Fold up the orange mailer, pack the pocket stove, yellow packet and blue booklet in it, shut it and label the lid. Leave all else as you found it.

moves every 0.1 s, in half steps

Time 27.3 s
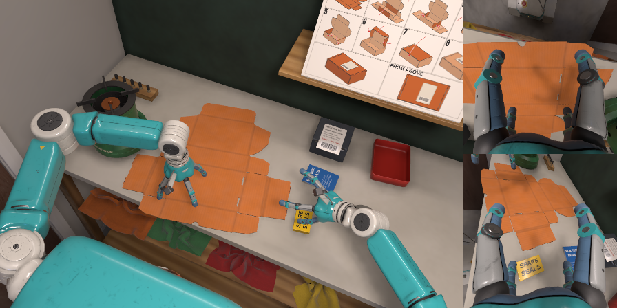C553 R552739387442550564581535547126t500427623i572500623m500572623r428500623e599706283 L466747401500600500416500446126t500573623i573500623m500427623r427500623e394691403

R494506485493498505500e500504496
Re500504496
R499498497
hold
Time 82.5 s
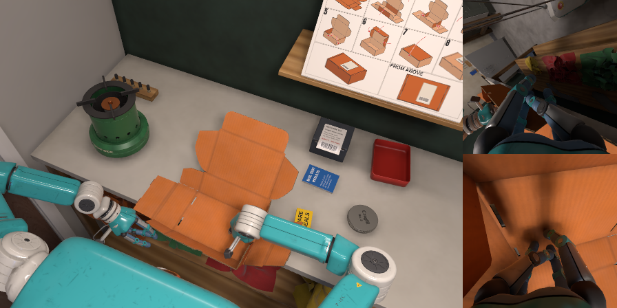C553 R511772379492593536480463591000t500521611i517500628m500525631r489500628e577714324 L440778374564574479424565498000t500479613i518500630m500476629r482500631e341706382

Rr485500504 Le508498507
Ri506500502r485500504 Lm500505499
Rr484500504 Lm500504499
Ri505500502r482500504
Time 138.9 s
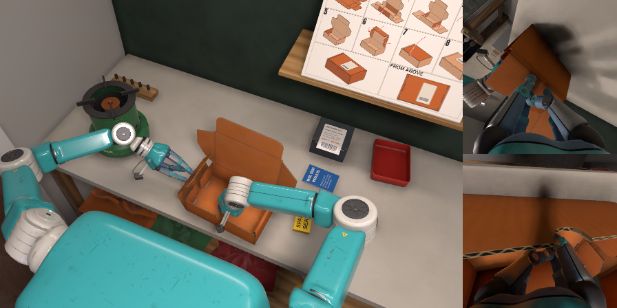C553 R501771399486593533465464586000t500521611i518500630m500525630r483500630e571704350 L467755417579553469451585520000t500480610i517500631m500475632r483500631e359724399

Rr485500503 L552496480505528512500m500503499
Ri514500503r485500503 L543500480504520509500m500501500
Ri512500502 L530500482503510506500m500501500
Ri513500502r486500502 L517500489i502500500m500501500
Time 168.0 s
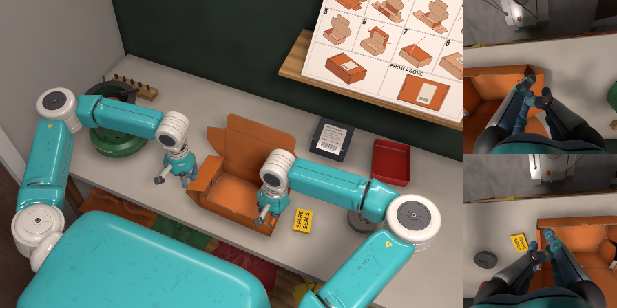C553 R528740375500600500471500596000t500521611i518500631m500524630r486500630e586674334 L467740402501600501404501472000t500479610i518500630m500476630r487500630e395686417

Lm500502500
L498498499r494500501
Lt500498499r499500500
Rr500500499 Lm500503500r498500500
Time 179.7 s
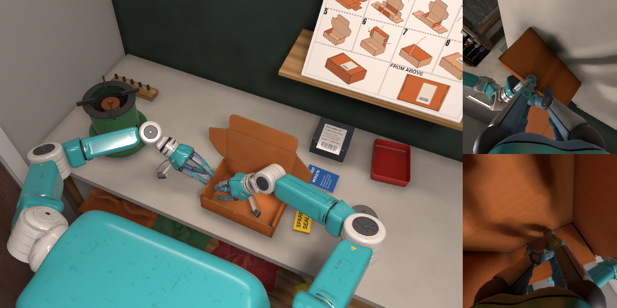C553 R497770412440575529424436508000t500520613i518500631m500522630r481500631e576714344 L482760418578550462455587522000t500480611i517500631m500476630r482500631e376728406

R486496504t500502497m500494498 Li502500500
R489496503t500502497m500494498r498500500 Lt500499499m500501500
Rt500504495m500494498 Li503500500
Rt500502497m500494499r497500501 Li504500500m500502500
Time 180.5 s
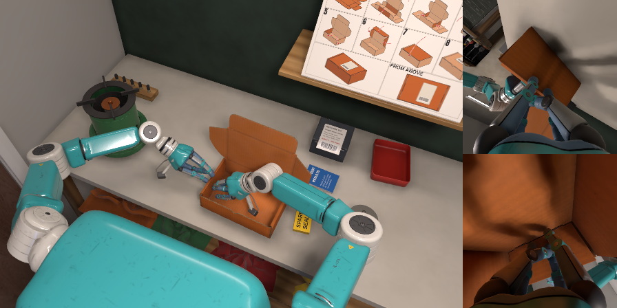C553 R496770413440574529424435508000t500517613i518500631m500520630r482500631e574714345 L482760419578550463455586522000t500479610i513500630m500476630r482500631e376728406

R496498500t500504496m500491499r498500500 Li508500500
R493498501t500504496m500491497
R490496501m500494497r498500500 L503502495i508500500
R493498501t500504495m500493497 L505510496i506500499r499500500
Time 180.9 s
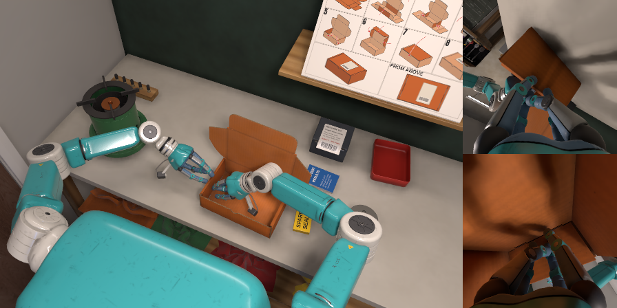C553 R495770413440574529424435508000t500516614i518500631m500518630r484500630e574714345 L482760419578550463455586522000t500479610i516500629m500476630r483500631e375728406

Rr497500501 L505518496i506500500m500503500
Rt500503496m500496500 L503520495t500498499i506500501
L503522495i504500501m500505500r498500500
Rm500494500r496500501 L503526495t500498499m500510499
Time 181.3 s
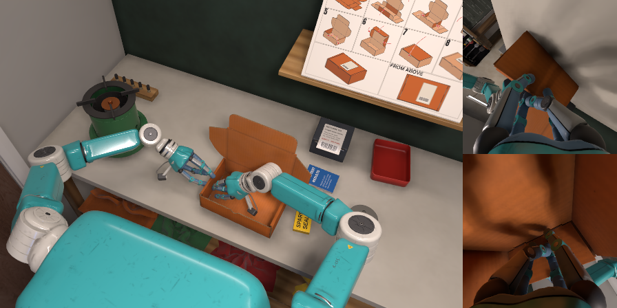C553 R495770413440574529424435508000t500515614i518500631m500518630r482500631e574714345 L482763419578549463456587522000t500478609i520500629m500468632r483500630e376730405

Rm500491497r498500500 L503522495i502500501m500512499
Rt500504495m500491498r498500500 Lt500498500i502500502m500517498r499500500
Rm500492498 Lt500498500i502500502m500521498r498500501
Rr498500500 Lt500498499i502500502m500523497r499500501
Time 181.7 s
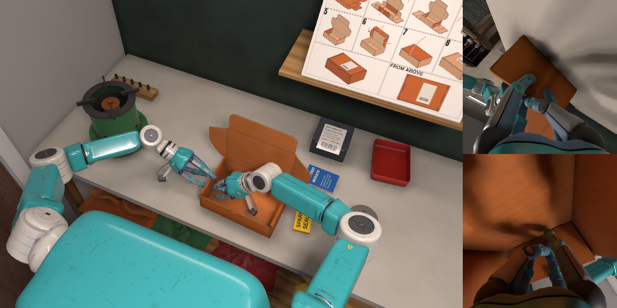C553 R495770413440574529424435508000t500513614i518500631m500517631r484500631e574714345 L481764419578549462456587522000t500476610i519500629m500463633r482500630e376731405

Rt500505494m500493498 Lt500499499i502500501m500526497
Rt500505494m500494498r497500501 L506510494t500501501i501500501m500527496
Lm500529496
Rt500504495m500495499 L506514494i501500501m500532495
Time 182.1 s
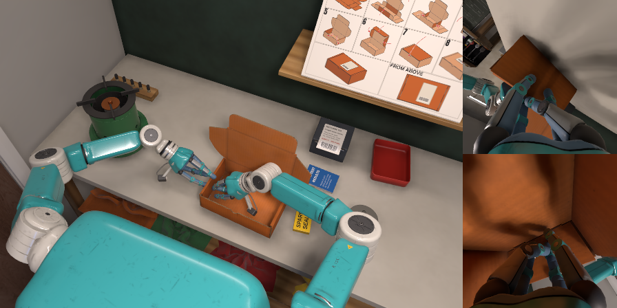C553 R495770413440574529424435508000t500513613i518500631m500516630r483500631e574714345 L481764419578549462456587522000t500477610i518500630m500463633r481500631e376731405

Rt500504495r496500501 L506520494i501500501m500534494r499500500
Rm500496499r498500500 L506522494m500537492
Rr498500500 Lt500497498i502500501m500538492r500500499
Rt500505495m500497499 Lt500499500m500541490r501500500
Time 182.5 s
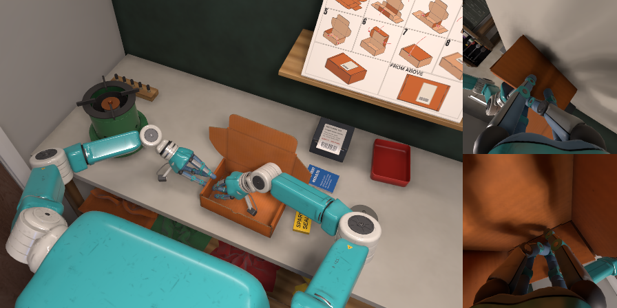C553 R495770413440574529424435508000t500511613i518500631m500516630r483500631e574714345 L482764419579549462457587522000t500477611i517500631m500463633r481500631e377731405

Rt500506494m500498500r498500500 Lt500499499i500500499m500542489
Li498500499m500544488r501500500
Rm500499500r497500501 Lt500499499i503500500m500546487r499500500
Lt500499499i504500501m500547486r498500500
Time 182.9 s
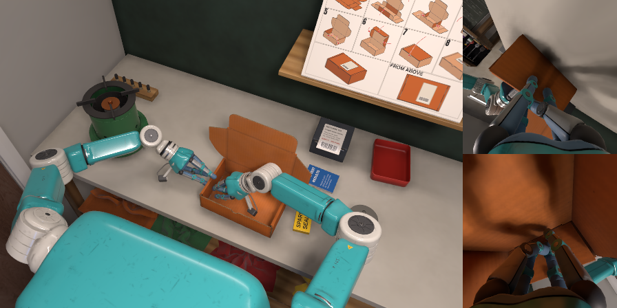C553 R495770413440574529424436508000t500511614i518500631m500516631r485500630e574714345 L482764419579549463457587522000t500476610i514500630m500464633r483500631e377731405

Rt500506494 L504524493i507500501m500549484r498500500
Rt500506494m500499500r496500501 L504530493m500551483r499500500
Rr498500500 L505532491i508500501m500552482
Rt500506495m500500499r498500500 Li508500501m500552481
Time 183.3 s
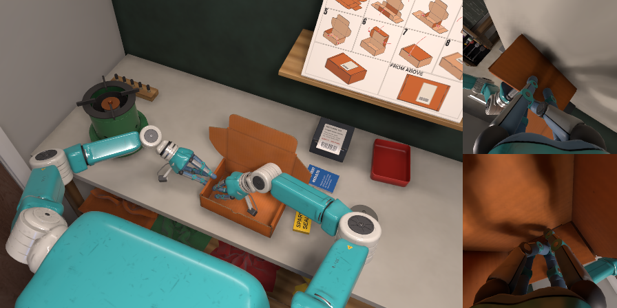C553 R495770413440575529424436508000t500511613i518500631m500516631r481500631e574714345 L482765419579548463457588522000t500476610i515500630m500464633r483500630e377732405

Rt500506495m500501499 Li508500501
Rr498500500 L505532491499500506500i509500500
Rt500504497 Lm500553481
Rt500504496m500502500r497500501 Li510500500
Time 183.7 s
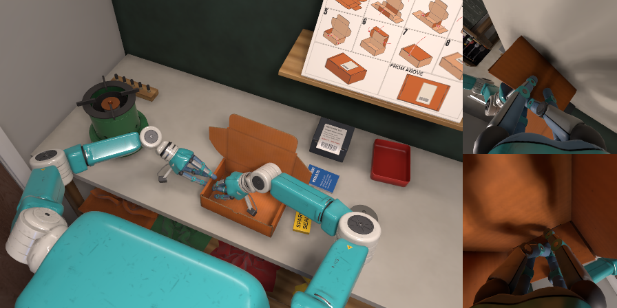C553 R495770413440575529424436508000t500513612i518500631m500516629r485500630e574714346 L482765419579548463457588522000t500476610i516500630m500462633r483500630e377732405

Rm500503501 L504528493r498500500
Rm500504501 Li513500502
R496498503t500504497m500504502r496500501 L502532492i507500502
R494500503r498500500 L502536492r497500501
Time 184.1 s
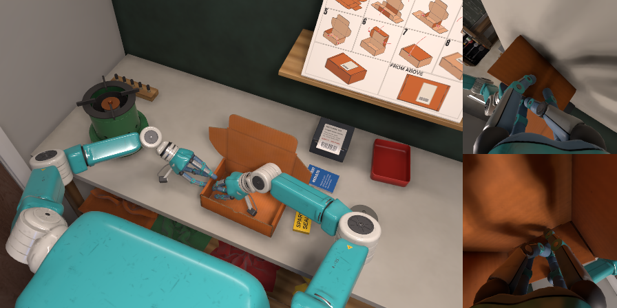C553 R495770413440575529424436508000t500513612i518500631m500516629r481500631e574714346 L482765419580548463457588522000t500476610i518500629m500463633r484500630e377732404

Rt500504497r498500500
Rm500503501
R494500503r498500500
Lr498500501
Rr497500501 Li506500503r497500501
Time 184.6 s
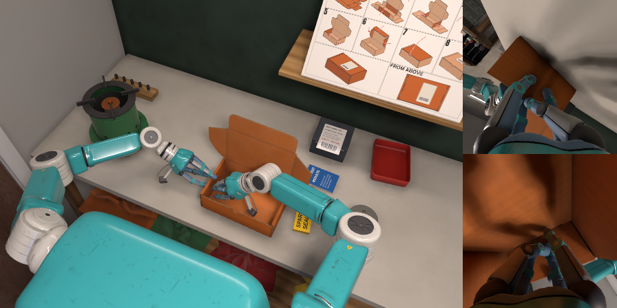C553 R495770413440575529424436508000t500513613i518500631m500516630r485500630e574714346 L482765419580548463458588522000t500475609i518500629m500462633r484500630e377732404

Rt500504496m500504501 Lr496500501
Li510500503
R494502503r496500501 L504538493i508500502r496500501
Rt500503497m500503501r498500500 L504540493
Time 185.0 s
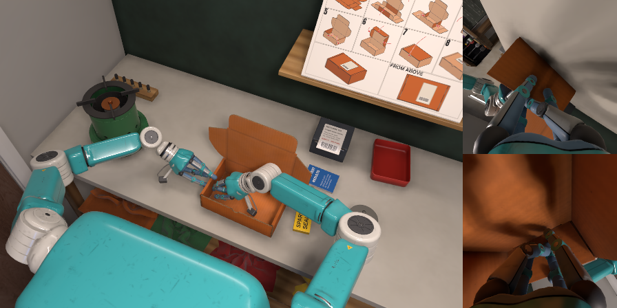C553 R495770413440574529424436508000t500513612i518500631m500516629r481500631e574714346 L482766419579548462458588522002t500475609i517500631m500459633r482500631e377733404

Rt500504496 Li509500501
Rm500502501r499500500 Lm500558480
Rr498500500
Rm500502501 Li507500501r497500501
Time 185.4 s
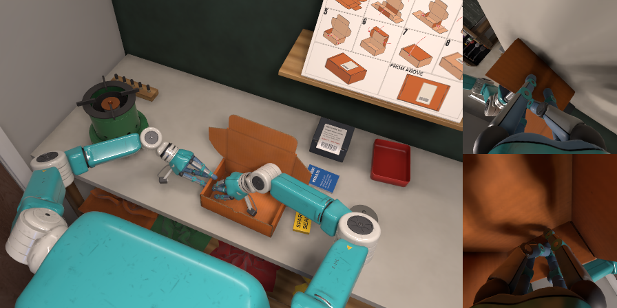C553 R495770413440575529424436508000t500513612i518500631m500515629r484500631e574715346 L482767419580548463458588522003t500475609i518500631m500458632r482500631e377733404

Rm500501501 Li507500501m500557482
Rr497500501 Li508500501m500558481r495500501
Lm500557482r496500500
R494502503t500505495r496500501 L505536491i509500501m500558481r497500500
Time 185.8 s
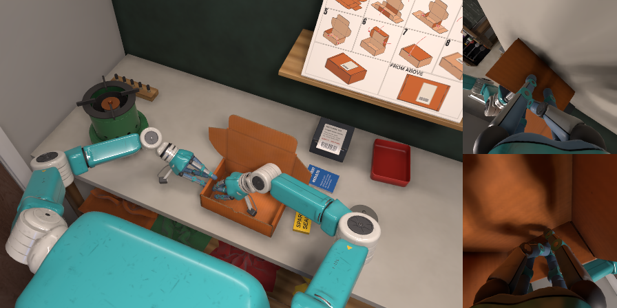C553 R495770413440575529424436508000t500512613i518500631m500515630r484500631e574715346 L482767419580548463458588522003t500475609i518500631m500458632r482500631e377733404

Rr496500501 L505542491
R494504503m500502501
Li509500500
Rt500505495 Li509500500r498500500
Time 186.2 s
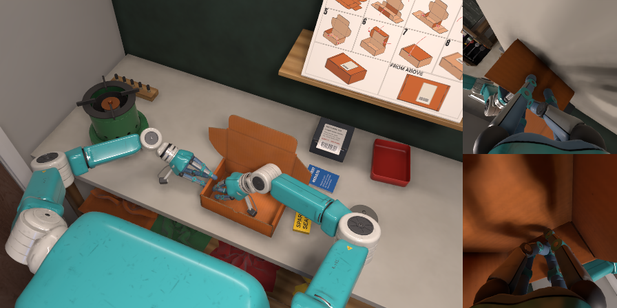C553 R495771413440574529424436508000t500511614i518500631m500515630r481500631e574715345 L482767419580547463458588522004t500475609i518500631m500457632r481500631e377734404

Rm500503501 Li509500500m500558482r499500500
Rm500504501 Li509500500m500559481
Li510500500r497500501
Li511500500m500558482
R496500503m500505501e498494504 Li512500500m500559481r498500501
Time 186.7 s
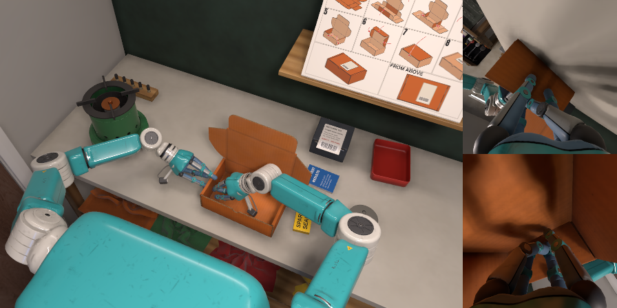C553 R495771413440574529424436508000t500510614i518500631m500515630r480500631e574715345 L482767419580547462458588522005t500475609i519500631m500457632r480500631e377734404

R500500500 L505540491i514500500r500500501
R504498497m500505501 Li514500500
R507494495m500505501 Li510500500m500559482r498500500
R512494495m500499499 Li508500501m500560481r504500499
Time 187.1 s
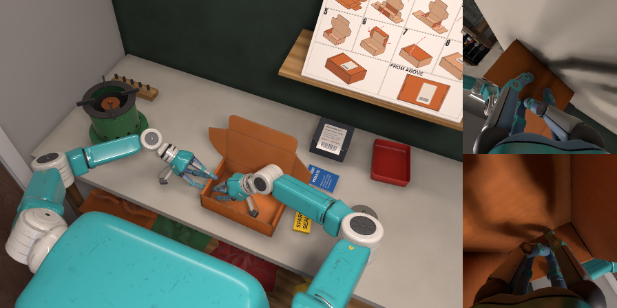C553 R496770412440574529424435508000t500513612i518500631m500521632r480500631e575714345 L482767419580547463458588522005t500475609i523500629m500456632r483500631e377734404

R514496496t500505495m500499499 Li507500502r504500499
R511498497t500503497m500503500 Li506500502m500559482r498500500
R507498499m500506501 Li505500502m500561481
Rt500502498m500506501 L502530492m500560481r494500500
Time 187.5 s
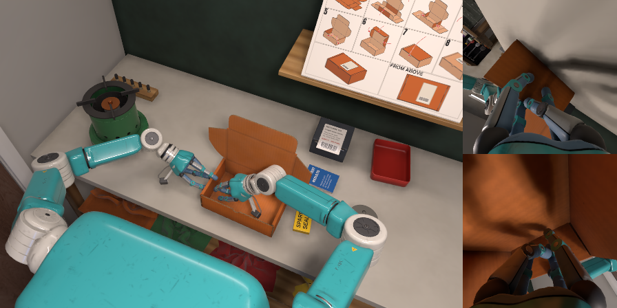C553 R498770411440574529424435508000t500516609i518500631m500524632r480500631e577713344 L482767419580547462458588522005t500475609i522500629m500456632r486500630e377734404

Rt500503499m500501500 L499520493i505500503m500559482r493500500
R502500501t500504500m500498500 L499510493i505500503m500560481r495500501e497490505
Rt500504500m500497500 L498502495i504500502e496486507
Rm500497500 L497498496i503500501r496500500
